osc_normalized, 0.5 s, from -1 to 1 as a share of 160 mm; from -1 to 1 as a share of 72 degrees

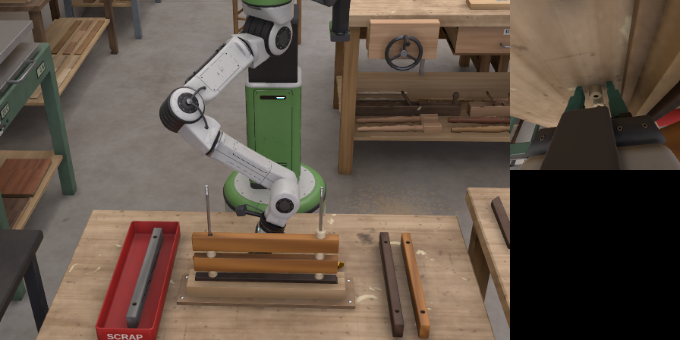R 725 -31 758, 0 -39 -92, 100 0 0, 43. Base. Camera 2206 87 1967, -85 -6 -53, -6 100 -2

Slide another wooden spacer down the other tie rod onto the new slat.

[0.002, 0.001, 0.002, 0.000, 0.000, 0.000, 1.00, 0.000, 0.000, 0.000]
